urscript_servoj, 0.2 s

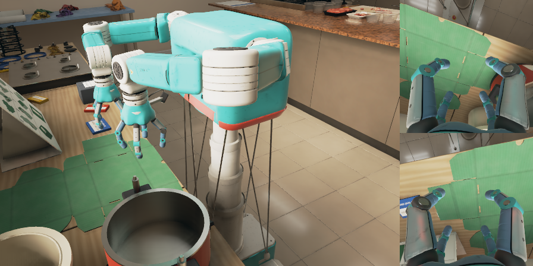R joints 82 40 -72 108 88 -89 49, 400 -94 126, 0 0 -100, 81 58 0, 95, tips 0 -57 124, 52 0 124, 0 52 124, -52 0 124. L joints 91 63 -81 121 99 -79 49, 380 188 170, 0 -4 -100, -89 46 -2, 86, tips 0 53 124, 47 0 123, 0 -47 124, -47 0 124. Torso joints 483. Base. Camera 562 896 607, -39 -78 -50, -88 47 -4
servoj([1.4236, 0.6928, -1.2610, 1.8873, 1.5287, -1.5507, 0.8497]) # right
rq_move(63) # right
set_thumb([0.000, -0.057, 0.124]) # right
set_index([0.052, 0.000, 0.124]) # right
set_middle([0.000, 0.052, 0.124]) # right
set_ring([-0.052, 0.000, 0.124]) # right
servoj([1.5845, 1.0931, -1.4077, 2.1150, 1.7354, -1.3804, 0.8549]) # left
rq_move(80) # left
set_thumb([0.000, 0.053, 0.124]) # left
set_index([0.047, 0.000, 0.123]) # left
set_middle([0.000, -0.047, 0.124]) # left
set_ring([-0.047, 0.000, 0.124]) # left
set_torso([0.483])
set_base([0.000, 0.000, 0.0000])

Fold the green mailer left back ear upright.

servoj([1.4182, 0.5675, -1.2939, 1.6751, 1.4857, -1.5193, 0.7141]) # right
rq_move(84) # right
set_thumb([0.000, -0.048, 0.124]) # right
set_index([0.041, 0.000, 0.124]) # right
set_middle([0.000, 0.042, 0.124]) # right
set_ring([-0.041, 0.000, 0.124]) # right
servoj([1.5624, 1.0574, -1.4223, 2.0001, 1.7250, -1.3631, 0.9607]) # left
rq_move(114) # left
set_thumb([0.000, 0.045, 0.124]) # left
set_index([0.035, 0.000, 0.123]) # left
set_middle([0.000, -0.035, 0.124]) # left
set_ring([-0.035, 0.000, 0.123]) # left
set_base([0.000, 0.000, 0.0001])
